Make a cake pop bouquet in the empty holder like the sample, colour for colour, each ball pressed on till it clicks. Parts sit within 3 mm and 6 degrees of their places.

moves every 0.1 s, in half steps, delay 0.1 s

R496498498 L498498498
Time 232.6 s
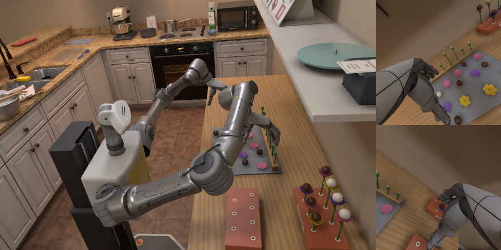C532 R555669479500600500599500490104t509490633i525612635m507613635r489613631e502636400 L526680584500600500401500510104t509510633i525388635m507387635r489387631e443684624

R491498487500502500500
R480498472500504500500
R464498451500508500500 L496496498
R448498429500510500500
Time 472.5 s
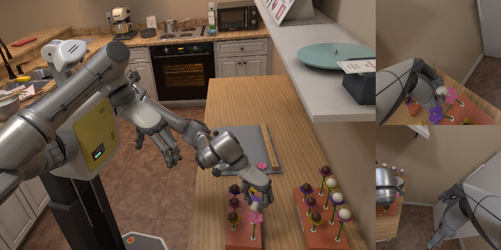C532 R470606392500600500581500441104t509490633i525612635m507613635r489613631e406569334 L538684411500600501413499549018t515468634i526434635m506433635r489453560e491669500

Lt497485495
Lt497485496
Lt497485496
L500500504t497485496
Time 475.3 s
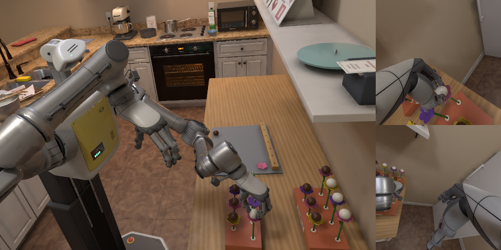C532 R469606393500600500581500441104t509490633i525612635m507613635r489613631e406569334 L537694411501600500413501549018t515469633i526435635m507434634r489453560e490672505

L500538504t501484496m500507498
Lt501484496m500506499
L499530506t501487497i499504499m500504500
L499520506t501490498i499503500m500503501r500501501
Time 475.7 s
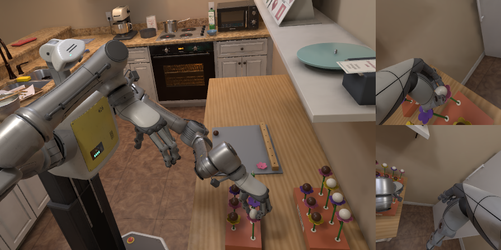C532 R469606393500600500581500441104t509490633i525612635m507613635r489613631e406569334 L537695411502600499413502549018t515470633i526436634m507435633r489453560e490672505

L499508506
L500496504t501489498r500501502
L498484504t501487497i499505498m500504499
L496476504t501486497i499506498m500505498
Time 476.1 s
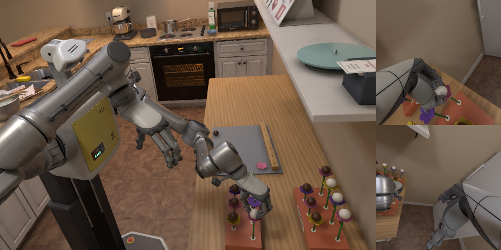C532 R470606392500600500581500441104t509490633i525612635m507613635r489613631e406569334 L537693411500600500413500549020t515470634i526434635m507434635r489454562e491672505

L496474504t501485496m500507497
L496484504t501484496i499507498r500500499
Lt501483496i498508498m499508497r500499499
Lt501483496r500499498
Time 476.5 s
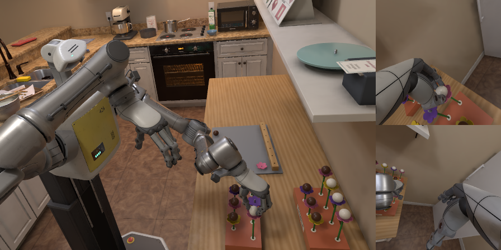C532 R469606393500600500581500441104t509490633i525612635m507613635r489613631e406569334 L537690411500600500413500549020t515470634i526434635m507434635r489454562e491670504

L500498502t501484496
Lt501484495
Lt501484495i499508497
L500500502t501488497i499506498m500506498
L502508496504500502500t501490497i499504498m500505498
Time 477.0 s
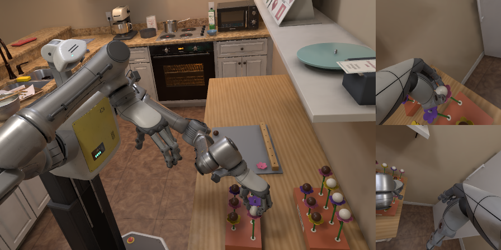C532 R470606393500600500581500441104t509490633i525612635m507613635r489613631e406569334 L537690411500600500413500549019t515469634i526434635m506434635r489453560e491670504

L505514492506500505500t500492498i499503499m500504499
L505514492506500505500t500493498
L503512494504500502500t500494499i500503500m500503499r500500501
Lt500495499i500503499
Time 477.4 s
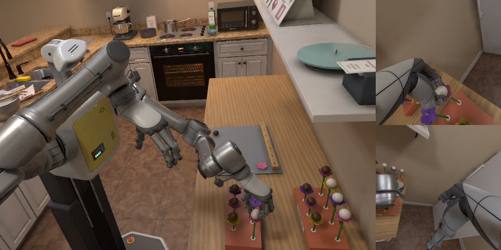C532 R470606392500600500581500441104t509490633i525612635m507613635r489613631e406569334 L538694409497600504413495549021t515470634i526433635m506433635r489453560e491669501

Lt500495499r500501502
Lt500494499i499502499r500501502
Lt500494499r500501502
Lt500495499m501502499r500501502
Lt500497499i500501500m500501499r500500501
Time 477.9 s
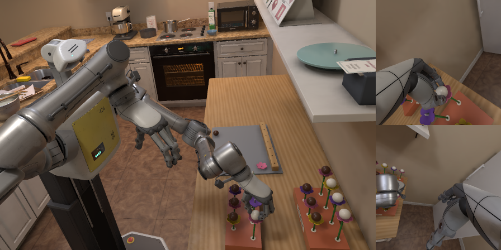C532 R470606393500600500581500441104t509490633i525612635m507613635r489613631e406568334 L538694409497600504413496549022t515471635i525433635m506434635r489455563e491669501

L498500502t500499500i501500500m500501500r500500499
Lt500501500m499500500
Li500499500m500499500
Lt500501500
Li499498500m500498500
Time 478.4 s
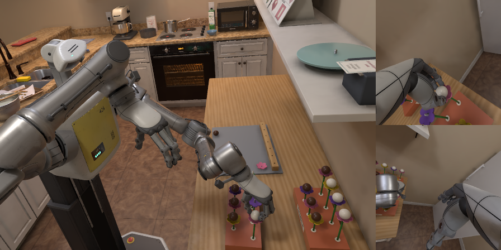C532 R470606393500600500581500441104t509490633i525612635m507613635r489613631e406569334 L538694409497600504413496549025t515473635i526432635m506432635r489455562e491669501

L500492502t499504500i500495500m500495500
L498474502t499507499i500490500m500488500r500501504e510484497
L497462508t499507499i500490500r500501506
L498460520t500503500r500501506
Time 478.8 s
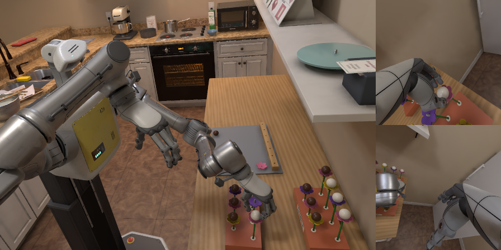C532 R470606392500600500581500441104t509490633i525612635m507613635r489613631e406569334 L538690410498600504413496549041t514479634i526423635m506422635r489456566e493667501

L495468540t500499500i500497500m501498500r500501505
L494476566500502500500
L492484588t500499500
L491492602498502500500
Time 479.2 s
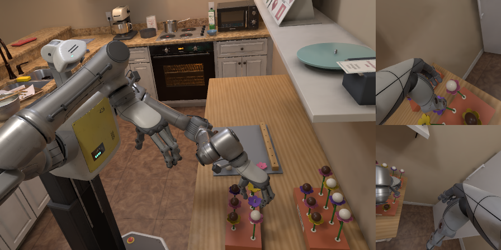C532 R470606392500600500581500441104t509490633i525612635m507613635r489613631e406569334 L537684422498600504413496550042t514479634i526420635m507420635r489457571e494669511

L490496610e498520594
L490498612500504500500
L490500614
L490502614500502502500
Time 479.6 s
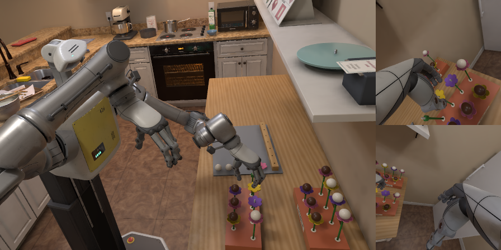C532 R470606393500600500581500441104t509490633i525612635m507613635r489613631e406569334 L535684445499600503414498552043t514479634i526420635m507420635r489457571e491674533

L490508614500502502500
L490516614500504500500
L488526611
L489534607500502500500
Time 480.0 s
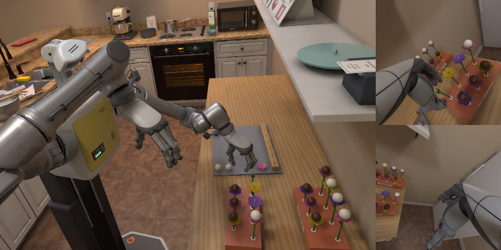C532 R470606393500600500581500441104t509490633i525612635m507613635r489613631e406569334 L532688469499600502416499554043t514479634i526420635m507420635r489457571e483678555

L491544602500504500500
L491554598
L490562593500502500500
L490566587498502500500
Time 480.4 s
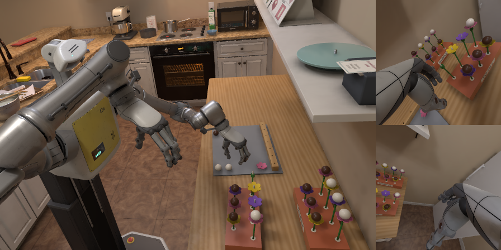C532 R470606393500600500581500441104t509490633i525612635m507613635r489613631e406569334 L530699490500600501417499556043t514479634i526420635m507420635r489457571e468680575

L491570585
L493570584500502500500
L491570582
L491568580500502498500
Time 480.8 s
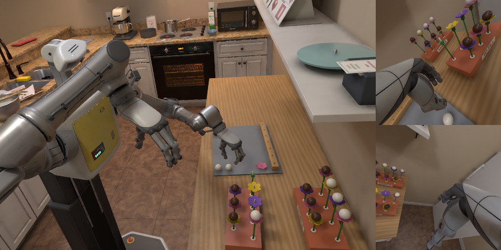C532 R470606393500600500581500441104t509490633i525612635m507613635r489613631e406569334 L529714508499600501418499557043t514479634i526420635m507420635r489457571e452681589

L492558570
L493544552
L495526532500500500500
L499510514
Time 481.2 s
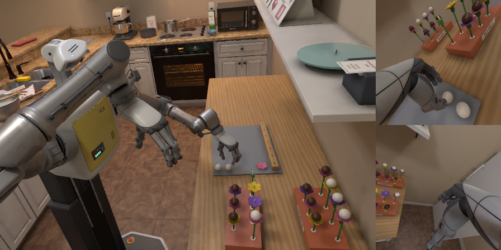C532 R470606393500600500581500441104t509490633i525612635m507613635r489613631e406569334 L527725520500600500418500558043t514479634i526420635m507420635r489457571e443680595

hold
hold
hold
hold
hold
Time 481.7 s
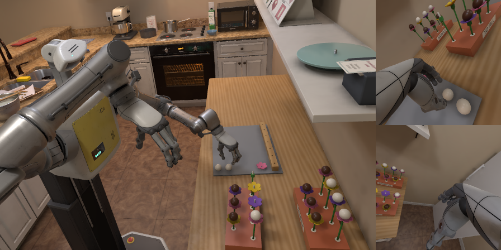C532 R470606393500600500581500441104t509490633i525612635m507613635r489613631e406569334 L528725520500600500418500558043t514479634i526420635m507420635r489457571e443679595

L496498498
hold
hold
hold
L498508498
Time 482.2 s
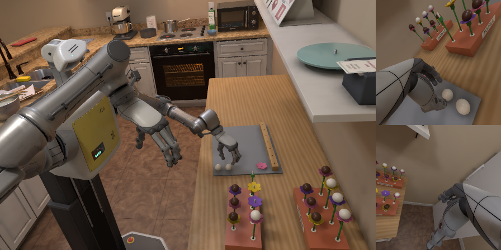C532 R470606393500600500581500441104t509490633i525612635m507613635r489613631e406569334 L527725520500600500418500558043t514479634i526420635m507420635r489457571e443680595

L498522498
L498528500
L500530500
L498528500
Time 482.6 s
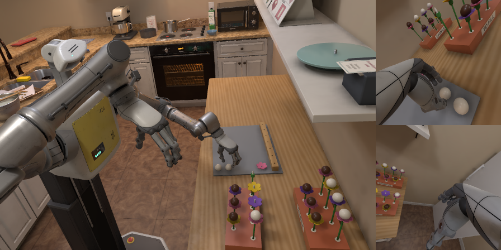C532 R470606393500600500581500441104t509490633i525612635m507613635r489613631e406569334 L528731520500600500418500558043t514479634i526420635m507420635r489457571e442682594

L496522500
L498512500
hold
hold
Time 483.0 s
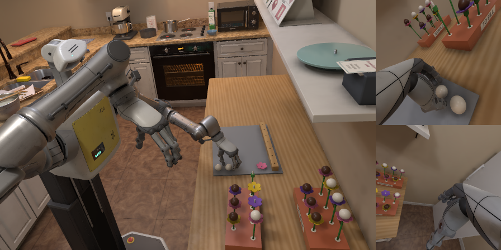C532 R470606393500600500581500441104t509490633i525612635m507613635r489613631e406569334 L528734520500600500418500558043t514479634i526420635m507420635r489457571e441684593

hold
Lt501496500i500504500m500503500
Lt501495500i500505500m500504500
Lt501495500i500505500m500504500
Lt501496500i500505500m500504500
Lt501496500i500505500m500504500
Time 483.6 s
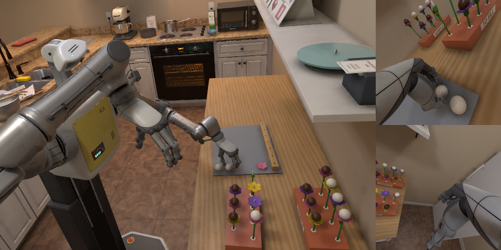C532 R470606393500600500581500441104t509490633i525612635m507613635r489613631e406569334 L528734520500600500418500558033t514474634i526425635m507424635r489457571e441684593

Lt501496500i500505500m500504500
Lt501496500i500505500m500504500
Lt500499500i500503500m500504500
Lt500501500i499500500m500504501
